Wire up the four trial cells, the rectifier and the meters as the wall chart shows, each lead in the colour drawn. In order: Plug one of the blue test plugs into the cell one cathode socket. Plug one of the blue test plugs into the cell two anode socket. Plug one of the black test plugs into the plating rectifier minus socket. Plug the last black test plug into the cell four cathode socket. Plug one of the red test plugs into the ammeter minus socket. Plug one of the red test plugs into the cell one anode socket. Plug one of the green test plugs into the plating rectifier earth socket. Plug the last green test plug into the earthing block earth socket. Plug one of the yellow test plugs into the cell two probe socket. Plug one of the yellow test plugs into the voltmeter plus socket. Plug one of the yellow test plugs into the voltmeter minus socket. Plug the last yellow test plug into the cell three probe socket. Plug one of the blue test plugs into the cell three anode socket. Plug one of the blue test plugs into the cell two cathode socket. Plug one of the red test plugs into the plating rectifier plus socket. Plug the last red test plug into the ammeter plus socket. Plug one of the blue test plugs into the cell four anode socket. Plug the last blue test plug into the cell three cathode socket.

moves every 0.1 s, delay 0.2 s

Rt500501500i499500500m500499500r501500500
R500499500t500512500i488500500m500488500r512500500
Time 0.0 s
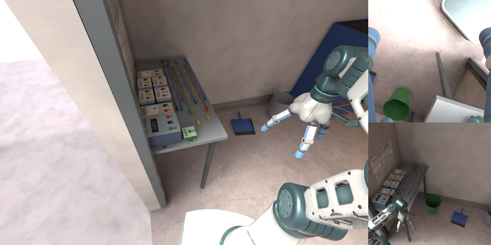C549 R597613340500600500401500516160t500407658i593500658m500593658r407500658e580549270 E510549

R500498500
R500497500t500511499i489500499m500489499r511500499
Rt500511499i490500499m500490499r510500499
Rt500512500i489500500m500489500r511500500
Rt500512500i488500500m500488500r512500500
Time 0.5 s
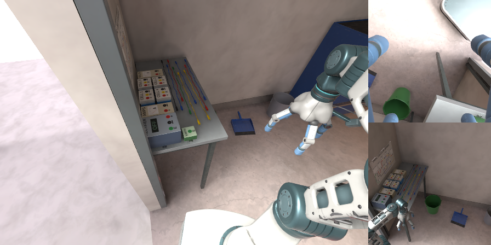C549 R597612340500600500401500516140t500421657i580500658m500580658r420500658e580549270 E510549

Rt500513500i488500500m500488500r512500500
Rt500512500i488500500m500488500r512500500
Rt500512500i488500500m500488500r512500500
Rt500512500i488500500m500488500r512500500
Rt500512500i488500500m500488500r512500500 B501500496
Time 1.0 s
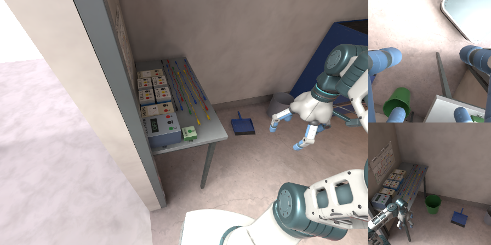C549 R597612340500600500401500516102t500441657i562500658m500562658r438500658e580549270 E510549

Rt500512500i488500500m500488500r512500500 B505500488
Rt500512500i488500500m500488500r512500500 B510500476
R501501501t500512500i488500500m500488500r512500500 B514500464
Rt500512500i487500500m500487500r513500500 B518499453
R501500499t500512500i487500500m500487500r513500500 B522499445
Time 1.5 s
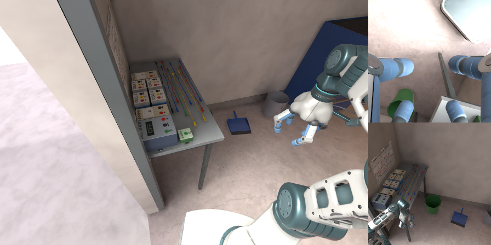C549 R597612340500600500401500516065t500461657i544500658m500544658r456500658e579549270 E510549

Rt500512500i487500500m500487500r513500500 B525499439
Rt500505500i487500500m500487500r513500500 B527498433
Rt500505500i494500500m500494500r506500500 B529498427
R501500500i494500500m500494500r506500500 B530498425
Rt500505498i493500497m500493497r507500497 B530498425
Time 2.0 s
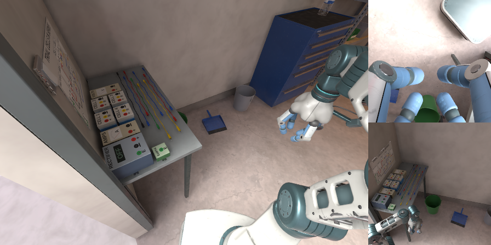C549 R597612340500600500401500516032t500476658i527500658m500527658r473500658e580549270 E510549

Rt500501500i497500500m500497500r503500500 B530498424
B530498426
B528498430
B526498436
B523498443
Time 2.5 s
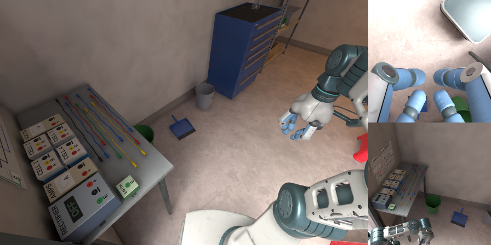C549 R597612340500600500401500516023t500479658i521500658m500521658r479500658e579549269 E510549

B520499452
B516499462
R499500500 B512499471
B508499481
B504499492
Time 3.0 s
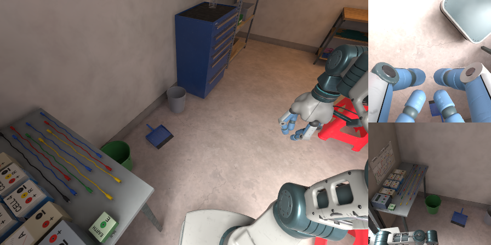C549 R597612340500600500401500516023t500479658i521500658m500521658r479500658e579549270 E510549

B505499498
R499499500 B511499498
B520499495
B530499494
B538499494
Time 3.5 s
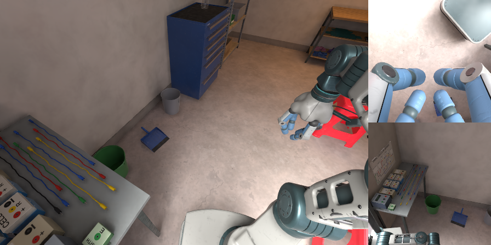C548 R597612340500600500401500516023t500479658i521500658m500521658r479500658e580549271 E510549

R500501501 B545499493
B552499490
B558499488
B562499487
B565499487
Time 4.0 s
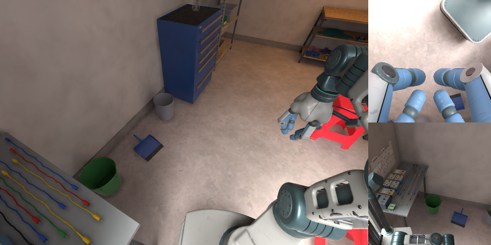C549 R597612340500600500401500516023t500479658i521500658m500521658r479500658e579549267 E510549

B567499486
B568499486
B567499485
B565499486
B562500487
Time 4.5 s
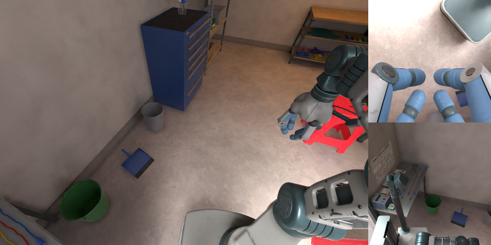C549 R597612340500600500401500516023t500479658i521500658m500521658r479500658e579549266 E510549

B559500488
B553500487
B547500487
B540500490
B532500492
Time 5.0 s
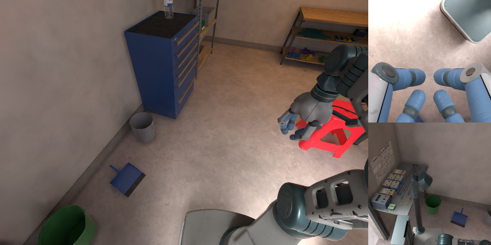C549 R597612340500600500401500516023t500479658i521500658m500521658r479500658e579549267 E510549

B523500494
B514500496
hold
B501500501
B502500504
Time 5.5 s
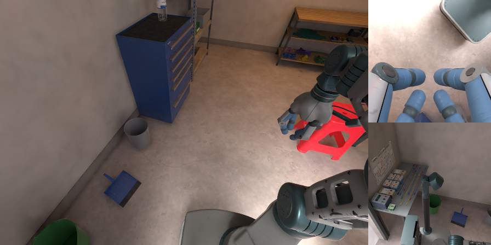C549 R597612340500600500401500516023t500479658i521500658m500521658r479500658e580549270 E510549

B504500509
B505500513
B507500518
B508500522
B510500526
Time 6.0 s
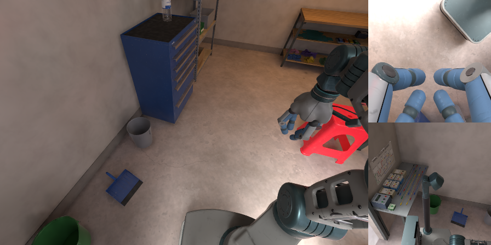C549 R597612340500600500401500516023t500479658i521500658m500521658r479500658e580549270 E510549

B511500530
B513500533
B514501537
B516501541
B517501544
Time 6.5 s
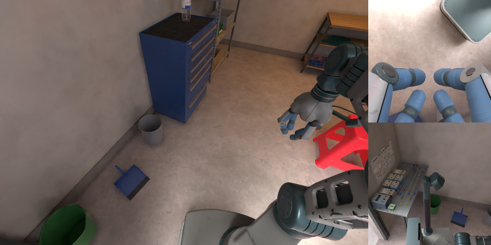C549 R597612340500600500401500516023t500479658i521500658m500521658r479500658e580549270 E510549

R499500501 B518501546
B520501550
B521501554
B522501557
B523502560
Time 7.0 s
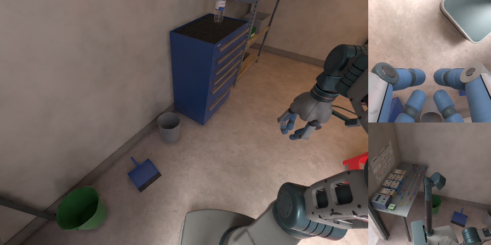C549 R597612340500600500401500516023t500479658i521500658m500521658r479500658e580549268 E510549

B524502563
B525502565
B526502566
B527502569
B528502571
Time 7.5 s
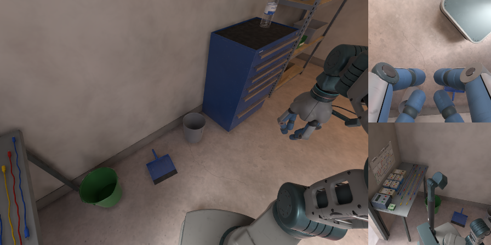C549 R597612340500600500401500516023t500479658i521500658m500521658r479500658e580549270 E510549

B529502573
B530502575
B530503577
B531503579
B531503578
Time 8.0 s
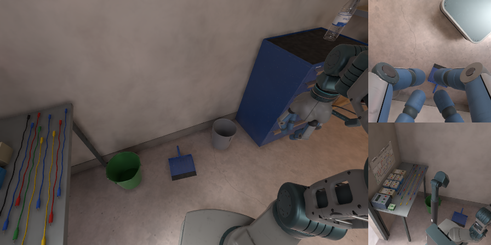C549 R597612340500600500401500516023t500479658i521500658m500521658r479500658e580549270 E510549

B532503579
B532503581
B532503582
R499500500 B533503582
B533503583
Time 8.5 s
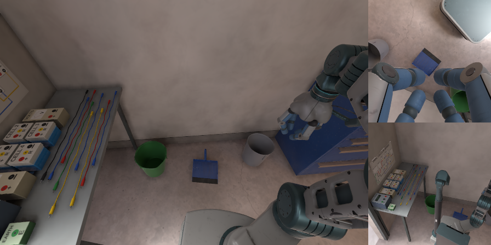C549 R597612340500600500401500516023t500479658i521500658m500521658r479500658e580549267 E510549

B533503584
B533503584
B533503584
B533503584
B533504584
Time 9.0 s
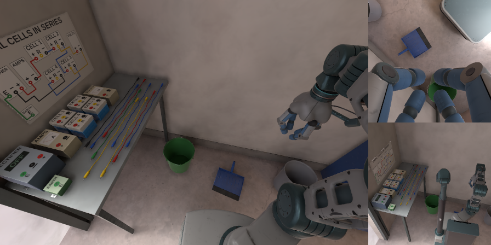C549 R596612340500600500401500516023t500479658i521500658m500521658r479500658e580549270 E510549

B532504583
B532503581
B532503578
B531503579
B531503579
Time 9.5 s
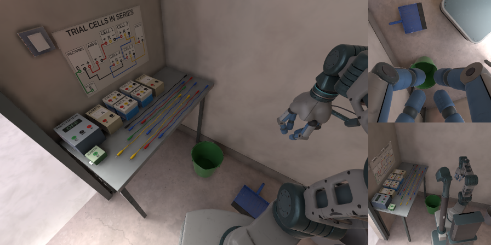C549 R596612340500600500401500516023t500479658i521500658m500521658r479500658e580549270 E510549

B530503577
B530503575
B529503572
B528503570
B527503567
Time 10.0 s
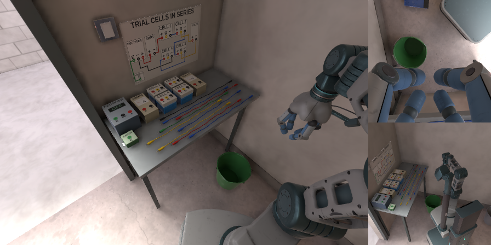C549 R596612340500600500401500516023t500479658i521500658m500521658r479500658e579549270 E510549

B526503564
B525503561
B524503558
B524502554
B523502550
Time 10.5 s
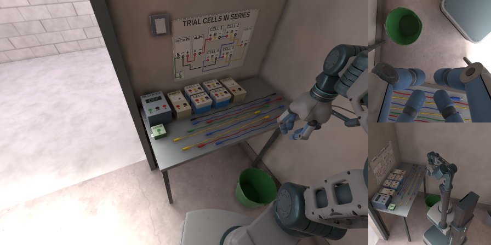C549 R596612340500600500401500516023t500479658i521500658m500521658r479500658e579549270 E510549

R501500500 B521502548
B519502546
B518502544
B517502541
B516502537
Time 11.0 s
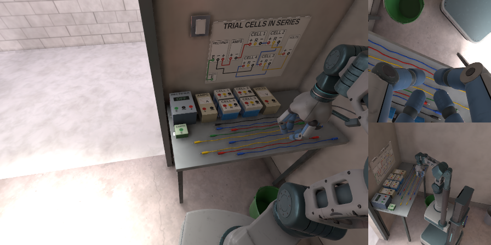C549 R597612340500600500401500516023t500479658i521500658m500521658r479500658e580549270 E510549

B515501533
B514501530
B512501528
B510501526
B509501523
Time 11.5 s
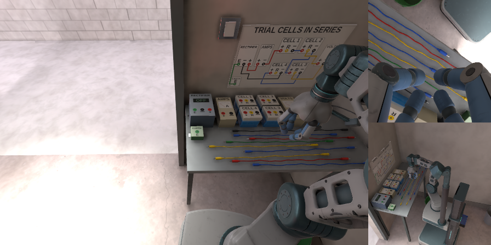C549 R597612340500600500401500516023t500479658i521500658m500521658r479500658e580549269 E510549

B508501520
B506501516
R501500499 B504501513
B503501511
B502501508
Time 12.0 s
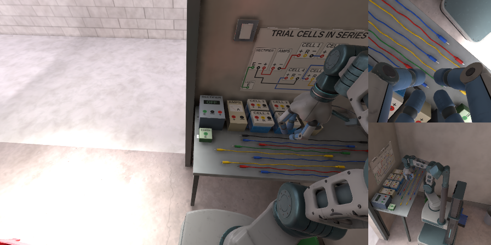C549 R597612340500600500401500516023t500479658i521500658m500521658r479500658e580549270 E510549

hold
hold
B500500500
E488500
E462501
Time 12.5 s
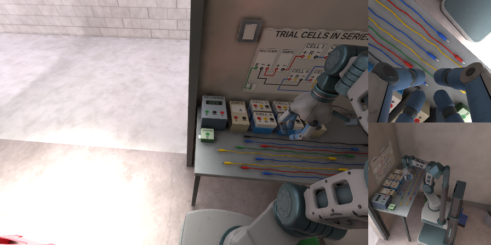C549 R597612340500600500401500516023t500479658i521500658m500521658r479500658e580549270 E510549

E428502
E399503
E381503
E381503
E398503
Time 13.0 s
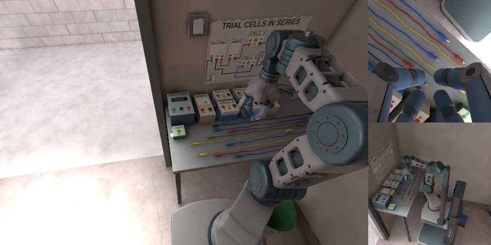C549 R566612360500600500400500491023t500479658i521500658m500521658r479500658e567549288 E496549

E430502
hold
hold
hold
hold
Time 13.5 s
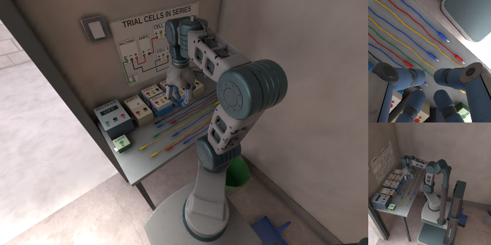C550 R496612376500600500417500444023t500479658i521500658m500521658r479500658e532549313 E467550

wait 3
R499500502500501500500
R497500507502504501500
R493500516505510504500e504499508
R488500525507516506500e508498514
R484501532508521510500e508499518
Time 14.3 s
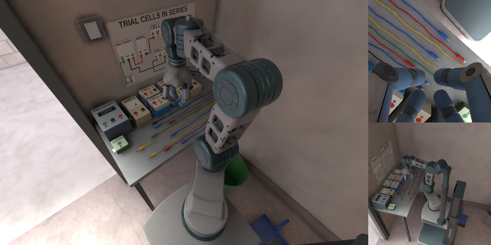C550 R494612377499600501417500445023t500479658i521500658m500521658r479500658e530549314 E466550

R478501534508524513500e507500518
R474501532506525515500e507502517
R472500527505524517500e506503515
R473500521503522517500e506505511
R478500514501517515500e505505507
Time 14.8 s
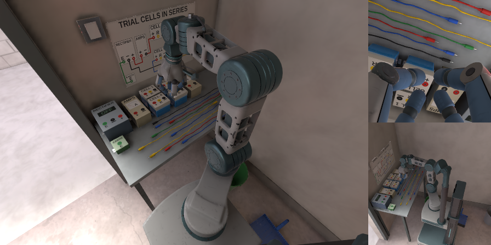C550 R485612391487598514404491475023t500479658i521500658m500521658r479500658e534549323 E466550

R485500509500511510500e503503504
R492500504500505505500
R498500501
hold
hold
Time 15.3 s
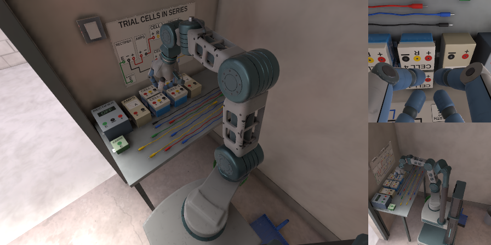C550 R473612400471593523405469505023t500479658i521500658m500521658r479500658e535550327 E466550

R500501500
R501507500499500501500
R502515500496500501500
R505523501492499501500
R507530503487498501500
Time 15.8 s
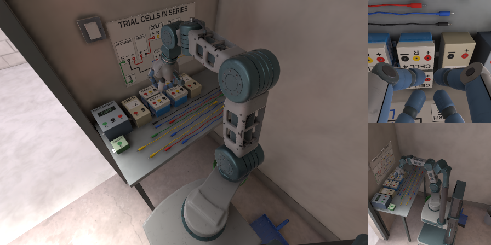C550 R473612400470593523405468505023t500479658i521500658m500521658r479500658e535550327 E466550

R508538504483497502500
R508544504480497502500
R505547502480497502500
R501547500481497502500
R495541496485497502500
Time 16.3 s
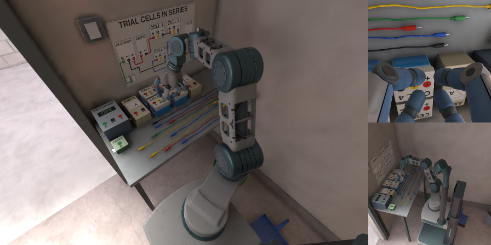C550 R477630400468595498406468510023t500479658i521500658m500521658r479500658e532556343 E466550

R492533493490498502500
R491523493494499501500
R493516495496499500500
R496508498
hold
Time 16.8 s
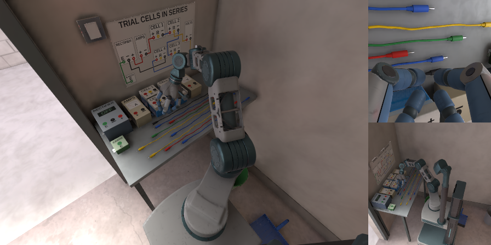C550 R474650398466590474406468513023t500479658i521500658m500521658r479500658e527567360 E466550

R500499499
hold
R499501499
R496502497
R492504493
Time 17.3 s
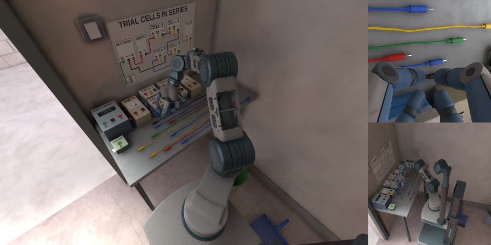C550 R473652397466590472406469513023t500479658i521500658m500521658r479500658e526568361 E466550

R488507490
R485509488
R484511487499500500500e494503496
R485512487
R490513491
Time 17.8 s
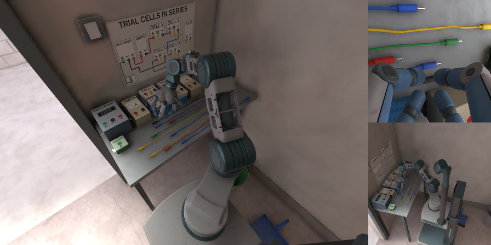C550 R469655394466590472406469513023t500479658i521500658m500521658r479500658e523567360 E466550

R494514495
R498515498
R500515500
R500512500
R500510500t500505500i494500500m500494500r506500500
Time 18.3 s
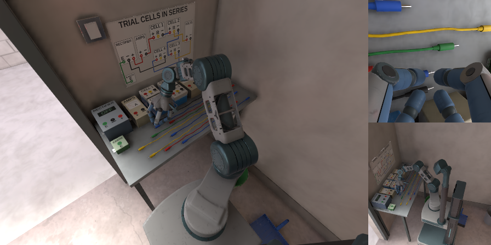C550 R464662389466590471406469514023t500479658i521500658m500521658r479500658e521569359 E466550

R500507500
R500505500i497500499m500497499r503500499
R500503500t500505498i493500497m500493497r507500497
R500503500t500501499i499500499m500499499r501500499
Rt500504498i493500497m500493497r507500497
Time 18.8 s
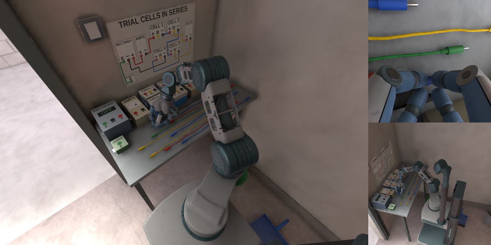C550 R464667389466590471406469514014t500484658i516500658m500516658r484500658e520571361 E466550

R500502500t500506497i491500495m500491495r510500495
R500503500t500507496i489500494m500489494r512500494
Rt500508496i490500494m500490494r513500493
R500504500t500509496i488500494m500488494r515500492
R500505500t500510495i487500493m500487493r517500491
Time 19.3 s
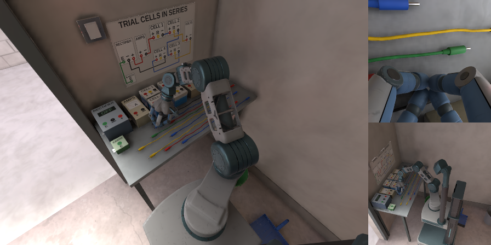C550 R464668389466590472406469514005t500486656i510500655m500510655r486500656e520572361 E466550

R499505499t500511494i485500491m500485491r519500489
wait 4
R500504499
R500502500
R500499500
R500496499
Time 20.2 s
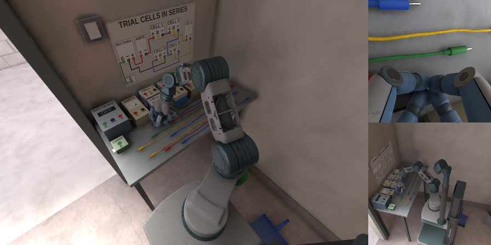C550 R464668389466590472406469513004t500487656i510500654m500509654r487500656e520572361 E466550

R500493499t500509495i488500493m500488493r516500491
Rt500505498i494500497m500494497r510500495
Rt500504498i496500498m500496498r508500496
hold
Rt500504498
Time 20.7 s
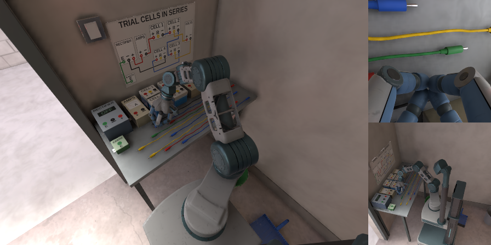C550 R464666389466590472406469514004t500487656i510500655m500510655r487500656e520571360 E466550

hold
hold
hold
hold
hold
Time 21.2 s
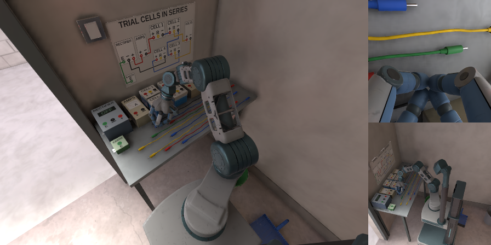C550 R464667389466590472406469514005t500486656i510500655m500510655r486500656e520571360 E466550

R500491500501500500500
R500482500t500508496i489500494m500490494r514500493
R500473500502499500500t500514493i482500489m500482489r521500487
R500466500503498501500r522500487
R500457501505497501500i482500489m500482489
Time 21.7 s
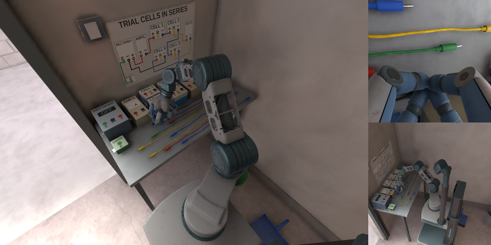C550 R464661389466590473406469513005t500486656i510500655m500510655r487500656e521569359 E466550

R502451503508496501500t500516491i480500487m500480487r524500484
R503445508515492502500t500519488i476500483m500476483r529500480
R505441512521488502500t500522486i472500479m500472479r533500476
R507443516526486501500t500521486e517485465
R506450519528485500500t500522486
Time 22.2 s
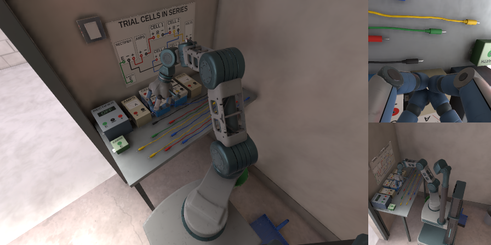C550 R465636391465593486406465498003t500486656i509500654m500509654r487500657e525559349 E466550

R504459522529484498500t500525483i468500474m500469475r537500471
R500468526529484497500t500527481i465500470m500465470r541500466
R496479531529485496500t500530478i462500465m500462465r544500461
R494488536529486494500
R491498541530487492500
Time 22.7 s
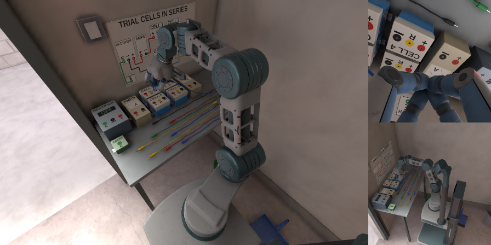C550 R466613404465590524413478456003t500487656i508500654m500508654r487500657e532553333 E466550

R487506544530487491500
R485515544530488489500
R485524542529489488500
R487533536527491488500
R490540528524492490500
